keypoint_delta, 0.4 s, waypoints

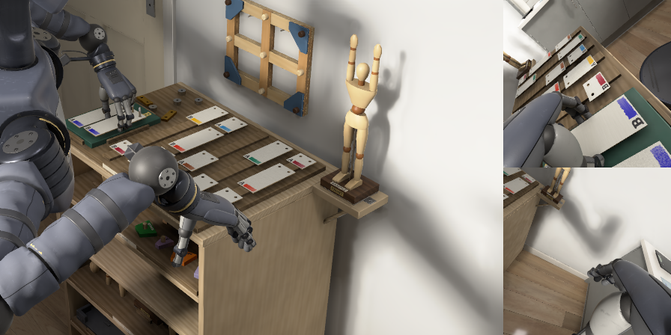R -40 852 1114, 0 100 0, 84 0 55, 96, tips 15 -12 123, 21 106 124, 4 106 125, -13 107 122, -28 104 102. L -317 1063 1927, 0 100 0, -68 0 73, 51, tips 15 -13 124, 24 -80 125, 6 -80 125, -10 -43 56, -22 -41 51. Base. Camera 1109, 2 53 85, 100 -4 0

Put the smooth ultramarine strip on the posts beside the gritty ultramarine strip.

R501501502499499499499500498 L500500501497500501503500495t501503500i500498500m500498500r500500500l501501501 B501500500
